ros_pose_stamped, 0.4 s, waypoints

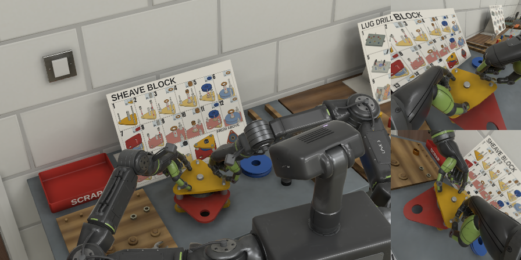R 400 106 99, -1 0 -100, 83 56 -1, 5, tips 18 32 106, 18 60 108, 6 44 69, -10 40 61, -21 40 55. L 446 203 94, -17 -53 -83, -93 36 -4, 45, tips 23 -7 123, 15 -90 124, 7 -44 74, -10 -40 66, -22 -39 60. Base. Camera -752 471 1178, 78 -19 -60, -28 -96 -5
right_pose: {position: {x: 0.4001, y: 0.1060, z: 0.0985}, orientation: {x: -0.467, y: -0.884, z: 0.002, w: 0.005}}
right_gripper: {position: 0.0046}
right_thumb: {thumb_x: 0.0177, thumb_y: 0.0323, thumb_z: 0.1063}
right_index: {index_x: 0.0180, index_y: 0.0601, index_z: 0.1082}
right_middle: {middle_x: 0.0063, middle_y: 0.0435, middle_z: 0.0689}
right_ring: {ring_x: -0.0098, ring_y: 0.0401, ring_z: 0.0612}
right_little: {little_x: -0.0208, little_y: 0.0400, little_z: 0.0554}
left_pose: {position: {x: 0.4460, y: 0.2032, z: 0.0944}, orientation: {x: 0.535, y: -0.793, z: 0.181, w: 0.227}}
left_gripper: {position: 0.0447}
left_thumb: {thumb_x: 0.0232, thumb_y: -0.0070, thumb_z: 0.1231}
left_index: {index_x: 0.0150, index_y: -0.0895, index_z: 0.1239}
left_middle: {middle_x: 0.0066, middle_y: -0.0439, middle_z: 0.0741}
left_ring: {ring_x: -0.0098, ring_y: -0.0400, ring_z: 0.0660}
left_little: {little_x: -0.0216, little_y: -0.0394, little_z: 0.0596}
base: {forward: 0.0000, left: 0.0000, turn_left: 0.000}

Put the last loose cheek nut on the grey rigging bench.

right_pose: {position: {x: 0.4138, y: 0.0386, z: 0.0948}, orientation: {x: -0.546, y: -0.838, z: 0.003, w: 0.003}}
right_gripper: {position: 0.0000}
right_thumb: {thumb_x: 0.0181, thumb_y: 0.0366, thumb_z: 0.1040}
right_index: {index_x: 0.0191, index_y: 0.0540, index_z: 0.1054}
right_middle: {middle_x: 0.0063, middle_y: 0.0435, middle_z: 0.0645}
right_ring: {ring_x: -0.0098, ring_y: 0.0405, ring_z: 0.0577}
right_little: {little_x: -0.0211, little_y: 0.0408, little_z: 0.0524}
left_pose: {position: {x: 0.4447, y: 0.2026, z: 0.0829}, orientation: {x: 0.539, y: -0.792, z: 0.161, w: 0.237}}
left_gripper: {position: 0.0367}
left_thumb: {thumb_x: 0.0181, thumb_y: -0.0126, thumb_z: 0.1232}
left_index: {index_x: 0.0119, index_y: -0.0847, index_z: 0.1242}
left_middle: {middle_x: 0.0066, middle_y: -0.0439, middle_z: 0.0742}
left_ring: {ring_x: -0.0099, ring_y: -0.0401, ring_z: 0.0654}
left_little: {little_x: -0.0214, little_y: -0.0391, little_z: 0.0596}
